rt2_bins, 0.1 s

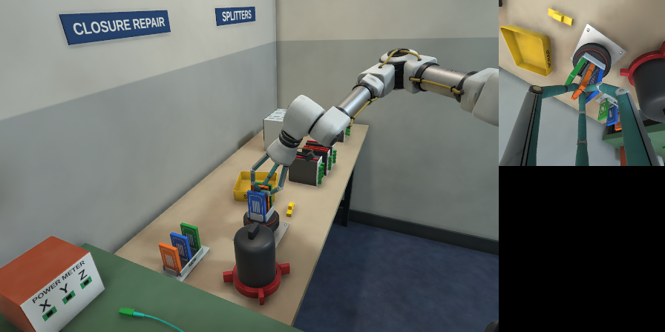R 628 -197 178, 46 -7 -89, 2 100 -7, 8, tips 0 -13 198, 8 5 198, -6 5 197. Base. Camera 298 510 669, 41 -79 -46, -90 -43 -6

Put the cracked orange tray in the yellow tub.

0 128 128 134 128 128 128 255 128 128 128 128 128 128 128 128 128 128 128 128
